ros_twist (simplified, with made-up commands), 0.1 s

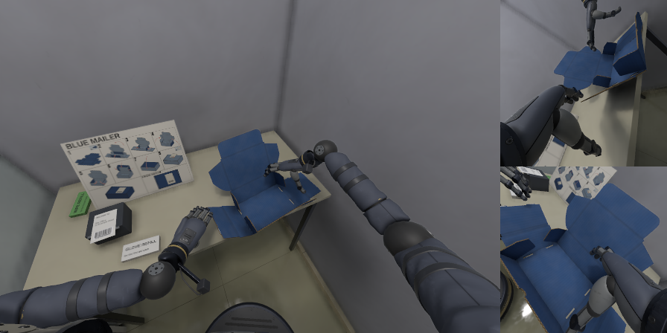R 584 -108 118, -21 7 -98, 51 86 -5, 96, tips 15 -37 106, 22 130 107, 4 130 108, -13 131 105, -30 125 84. L 389 187 105, 50 14 -86, -82 40 -41, 96, tips 15 12 123, 21 -105 124, 4 -106 125, -12 -107 122, -28 -104 102. Base. Camera 130 4 703, 69 4 -73, 5 -100 0

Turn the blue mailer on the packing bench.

right_twist: {linear: {x: 0.031, y: -0.038, z: -0.006}, angular: {x: 0.30, y: 0.46, z: -0.89}}
right_gripper: {position: 0.096}
right_thumb: {thumb_x: 0.000, thumb_y: 0.000, thumb_z: 0.000}
right_index: {index_x: 0.000, index_y: 0.000, index_z: 0.000}
right_middle: {middle_x: 0.000, middle_y: 0.000, middle_z: 0.000}
right_ring: {ring_x: 0.000, ring_y: 0.000, ring_z: 0.000}
right_little: {little_x: 0.000, little_y: 0.000, little_z: 0.000}
left_twist: {linear: {x: 0.000, y: 0.000, z: 0.000}, angular: {x: 0.00, y: 0.00, z: 0.00}}
left_gripper: {position: 0.096}
left_thumb: {thumb_x: 0.000, thumb_y: 0.000, thumb_z: 0.000}
left_index: {index_x: 0.000, index_y: 0.000, index_z: 0.000}
left_middle: {middle_x: 0.000, middle_y: 0.000, middle_z: 0.000}
left_ring: {ring_x: 0.000, ring_y: 0.000, ring_z: 0.000}
left_little: {little_x: 0.000, little_y: 0.000, little_z: 0.000}
cmd_vel: {linear: {x: 0.000, y: 0.000}, angular: {z: 0.00}}
